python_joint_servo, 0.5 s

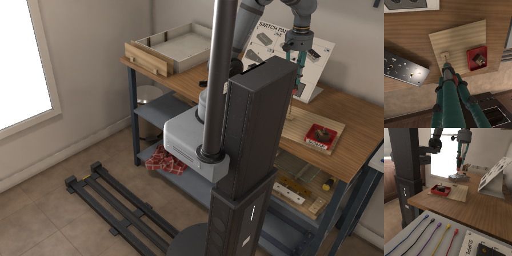R joints 57 50 15 104 -27 70 -72, 17 -448 1060, -12 0 -99, -77 -64 9, 31. Torso joints 790. Base. Camera -543 791 1745, 54 -59 -60, -72 -70 5
arm.servo_j([0.989, 0.872, 0.267, 1.808, -0.465, 1.219, -1.254])
arm.gripper.move(0.031)
torso.move(0.790)
base.move(0.000, 0.000, 0.000)

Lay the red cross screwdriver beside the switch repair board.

arm.servo_j([0.983, 0.880, 0.273, 1.823, -0.458, 1.192, -1.244])
arm.gripper.move(0.000)
